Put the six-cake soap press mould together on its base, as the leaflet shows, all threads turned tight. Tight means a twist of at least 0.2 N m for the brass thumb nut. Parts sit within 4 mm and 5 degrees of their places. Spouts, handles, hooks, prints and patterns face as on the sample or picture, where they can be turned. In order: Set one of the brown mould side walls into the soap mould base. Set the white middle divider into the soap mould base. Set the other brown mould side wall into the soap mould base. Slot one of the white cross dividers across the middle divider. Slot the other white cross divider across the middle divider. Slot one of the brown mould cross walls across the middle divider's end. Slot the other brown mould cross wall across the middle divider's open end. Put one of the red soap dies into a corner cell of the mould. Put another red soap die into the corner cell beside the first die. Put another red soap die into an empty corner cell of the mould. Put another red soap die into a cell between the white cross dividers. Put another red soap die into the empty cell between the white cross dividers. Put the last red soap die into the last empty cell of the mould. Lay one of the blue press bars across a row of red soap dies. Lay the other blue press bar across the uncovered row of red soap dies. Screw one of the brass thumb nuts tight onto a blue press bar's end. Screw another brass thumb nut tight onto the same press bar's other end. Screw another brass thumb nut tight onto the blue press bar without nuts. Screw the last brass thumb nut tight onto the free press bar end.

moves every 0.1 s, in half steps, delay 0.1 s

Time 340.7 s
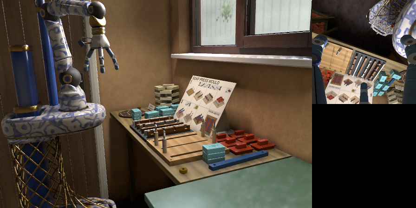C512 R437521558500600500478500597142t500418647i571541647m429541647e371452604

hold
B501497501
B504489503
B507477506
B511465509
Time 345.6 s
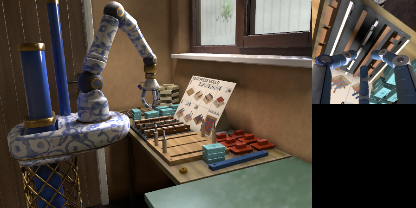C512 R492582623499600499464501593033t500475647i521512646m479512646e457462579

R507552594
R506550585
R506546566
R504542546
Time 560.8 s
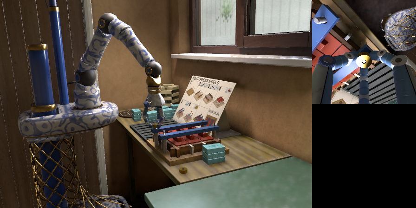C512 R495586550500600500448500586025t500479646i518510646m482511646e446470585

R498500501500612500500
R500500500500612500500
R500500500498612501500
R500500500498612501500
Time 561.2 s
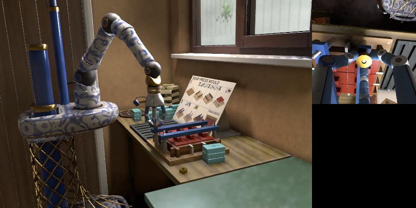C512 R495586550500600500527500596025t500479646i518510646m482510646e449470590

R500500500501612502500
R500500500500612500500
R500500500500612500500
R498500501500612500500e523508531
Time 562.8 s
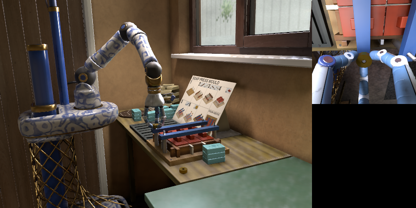C512 R496587550500600500462500408025t500479646i518511646m482510646e467481613

R500500500500612500500e525528530
R498500501500612500500
R500500500500612500500
R500500500500612500500
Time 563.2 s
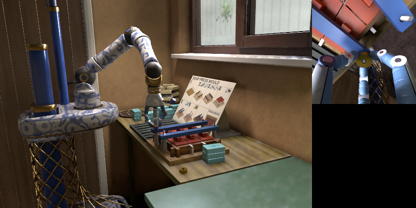C512 R496587550500600500407500464025t500479646i518511646m482510646e472486618

R497500499498612501500
R498500501498606501500e519532524
R500500500500568500500
R500500500500526500500
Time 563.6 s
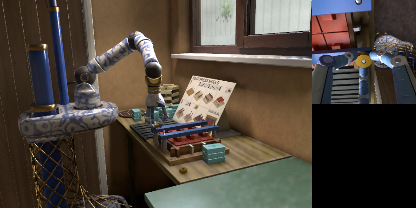C512 R496587550500600500405500532025t500479646i518510646m482510646e475492622

hold
hold
R500500500500498500500t500507497i492495496m508496496
R500500500500494500500t500502499i497498499m503498499
R500500500500492500500t500499500i501500500m499500500
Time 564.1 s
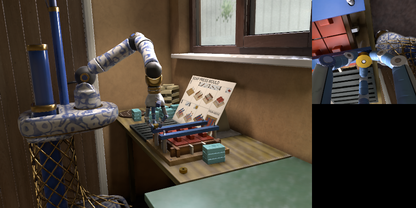C512 R496587550500600500406500533026t500479646i518511646m482510646e475492623

R500500500500484500500t500499500i501501500m499501500
R500500500502452499500t500498500i502501500m499501500
R500498500502416499500t500498500i502501500m498501500
R500496500500396500500t500495500i505502500m496503500
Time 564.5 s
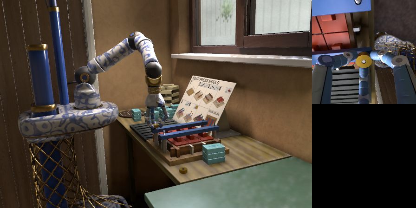C512 R496587550500600501400500509030t500476646i520512647m480511646e473489620

R501498502500392500500e484474484
R501500502500392500500
R500500500500392500500
R499498498500394500500
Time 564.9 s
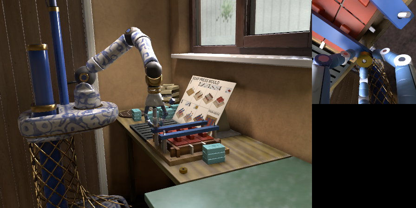C512 R496587551500600500423500436039t500472646i524514647m476513646e470483616

R500498500502394499500
R500500500502392499500
R500500500500392500500e482482478
R500498500500392500500
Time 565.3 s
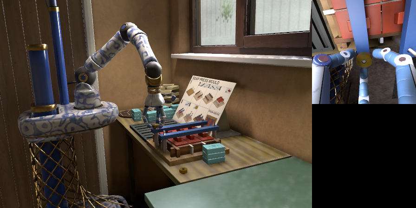C512 R496586550500600500490500401039t500472646i524514647m476513646e465478610

R500498500501394502500
R500500500501394502500
R500500500500392500500
R501500502500392500500
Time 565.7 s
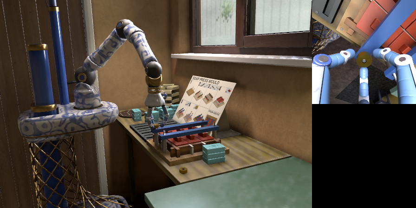C512 R496586550499600500563500422040t500472646i524514647m476513646e461475605

R500498500500392500500
R500500500502394499500
R500500500502394499500
R498500501500392500500e483494480
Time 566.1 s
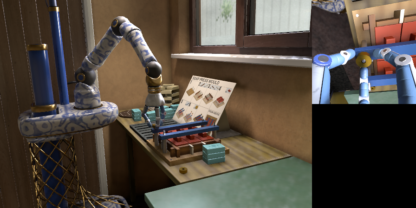C512 R496586550500600500599500489040t500472646i524514647m476513646e456472599

R498498501500392500500
R500498500500392500500
R500500500500394500500
R500500500500394500500
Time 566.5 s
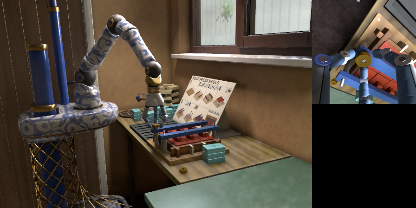C512 R495586550500600500578500562040t500472646i524514647m476513646e452471594

R500500500500392500500
R500500500500392500500
R500500500500394500500t500502500i498499500m502499500
R500500500500404500500t500505500i496498500m504498500
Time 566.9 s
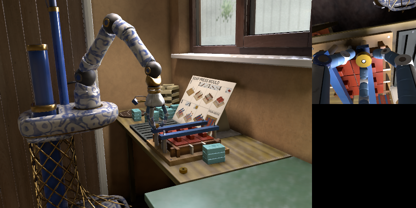C512 R496586550500600500512500599039t500472646i524514647m476513646e448470589

R500500500500418500500i496498500
R500500500500446500500t500505500i496498500m504498500
R500500500500472500500t500505500i496498500m504498500
R500500500502488499500t500502500i496498500m504498500
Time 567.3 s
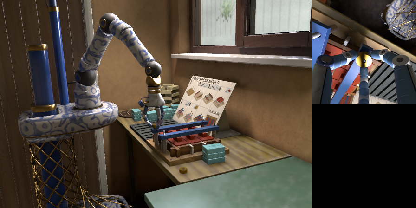C512 R496586550500600499462500593030t500477647i520512647m480511646e446470586

R498500501502502499500i499499500m501500500
R498500501500542500500t500504498i495497497m505497498
R500500500498582501500t500509496i491494495m509495495e520500526
R500500500500604500500t500510496i489494495m511493495
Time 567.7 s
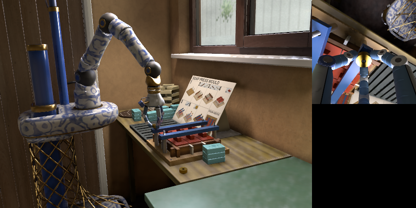C512 R495586550500600500478500598027t500478647i519510646m481511647e448470588

R500498500500608500500t500510496i488494495m512493494
R500498500500608500500m511493495
R500498500500610500500
R500498500500610500500
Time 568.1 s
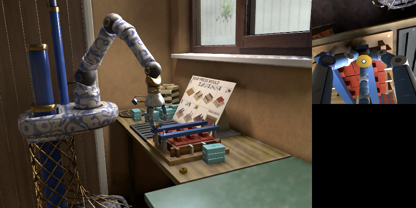C512 R495587550500600500553500585026t500479646i518510646m482511646e451471593

R500500500500608500500
R500500500500608500500
R500498500501608502500e524510532
R500498500501608502500
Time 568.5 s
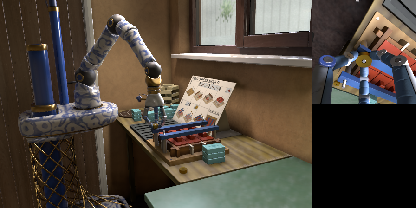C512 R495587550500600500598500522026t500479646i518510646m482511646e456472598

R500498500498608501500i488494494m510492494
R500500500498608501500
R500500500500608500500
R500498500500608500500
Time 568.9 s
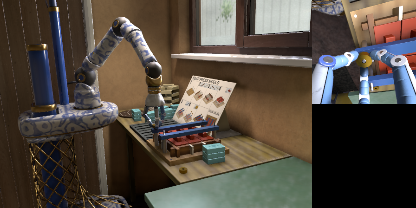C512 R496587550499600500584501446025t500479646i518510646m482510646e460475604

R498498501500608500500
R500498500497608499500
R500498500498608501500
R500498500500608500500e526522531
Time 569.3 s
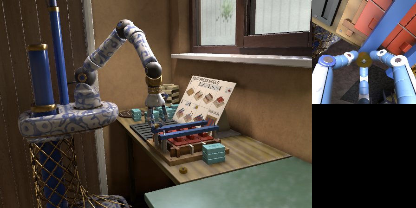C512 R496587550500600500522500402026t500479646i518511646m482510646e464478609

R498498501500608500500
R498498501499610498500
R500498500498608501500
R500498500500608500500
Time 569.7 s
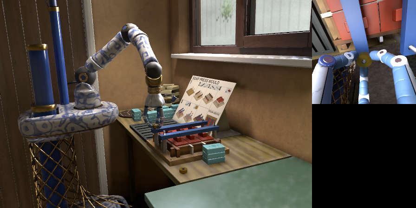C512 R496587550500600500446501416026t500479646i518511646m482510646e469483615

R500498500500608500500
R498498501500608500500
R499498503498608501500e522532529
R498498501498610501500
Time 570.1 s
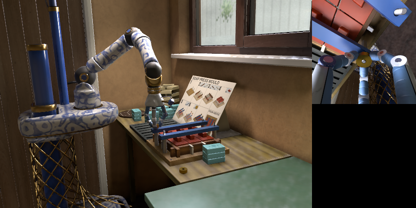C512 R496587550500600501402500478026t500479646i518511646m482510646e473488620

R500498500500610500500
R500498500500608500500
R501498502500608500500e517532520
R501498502500608500500
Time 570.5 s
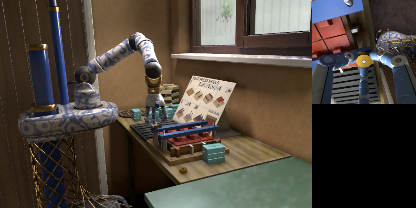C512 R496587550500600500416500554026t500479646i518511646m482511646e477495624

R500498500500602500500
R498498501500564500500
R500498500500526500500
hold
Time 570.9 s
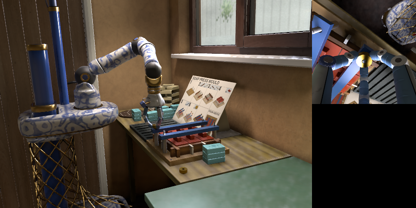C512 R496587550500600500460500591026t500479646i518511646m482510646e478498626

hold
R501498502500496500500t500507497i491495496m508493496
R501498502500494500500t500502499i497498499m503498499
R500498500500492500500t500499500i501500500m499500500
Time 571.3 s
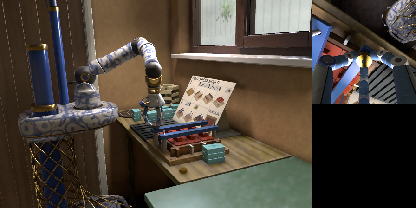C512 R496587551500600500459500591026t500479646i518511646m482510646e478498626

R500498500500484500500t500499500i501501500m499501500
R500500500500452500500t500499500i501501500m498501500
R500500500500416500500t500498500i502501500m498501500e490482492
R500498500500398500500t500495500i504502500m496502500
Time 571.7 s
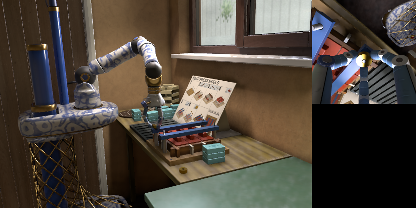C512 R496587551500600500438500579030t500477647i520512647m480511646e477495625

R500498500500394500500i504502500m497502500
R500498500500394500500
R498500501500392500500m498501500e485474483
R498500501500392500500
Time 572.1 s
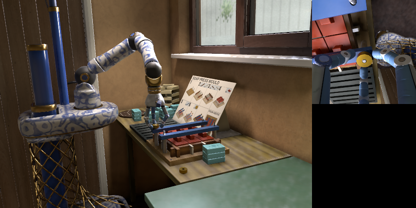C512 R496587551500600500401500513039t500472647i524514647m477513646e474489621

R500500500500394500500
R501498497500394500500
R500498500500392500500
R500500500500392500500
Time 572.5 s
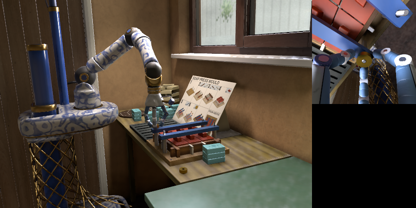C512 R496587550500600500420500440040t500472647i524514647m476514646e470484616

R500500500501394502500e482480478
R500500500501394502500
R500498500500394500500
R500498500502392499500
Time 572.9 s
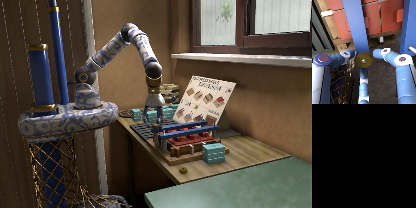C512 R496587551500600500485500401040t500472647i524514647m475514646e466479611

R500500500502392499500
R500500500500394500500e482484478
R500500500500394500500
R498500501501392502500
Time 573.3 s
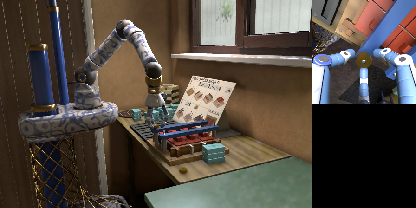C512 R496587550500600500559500419040t500472647i524514647m475514646e461475606

R499500498500394500500
R500498500500394500500
R500498500500394500500
R500498500500392500500
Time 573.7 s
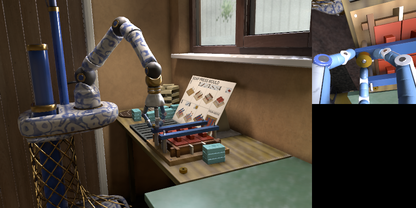C512 R496587550500600500599500484040t500472647i524514647m475514646e457473600

R500500500500394500500
R500500500500394500500e485494479
R498500501501394502500
R498500501501392502500
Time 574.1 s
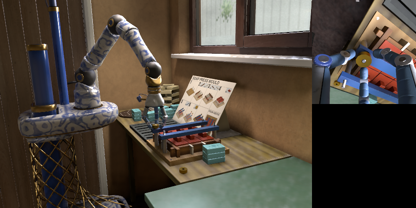C512 R496587550500600499582500557040t500472647i524514647m475514646e453471595

R500500500500392500500
R500500500502394499500
R500498500502396499500t500503500i497498500m502499500
R500498500500402500500t500505500i496497500m504498500
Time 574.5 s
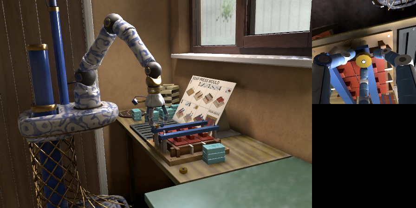C512 R495587550500600500518500598040t500472647i524514647m475514646e449470589

R500500500500416500500t500505500i496497500
R500500500500446500500t500505500i495497500m504498500
R500500500500474500500t500505500i495497500m504498500
R501500502500488500500t500500499i495497500
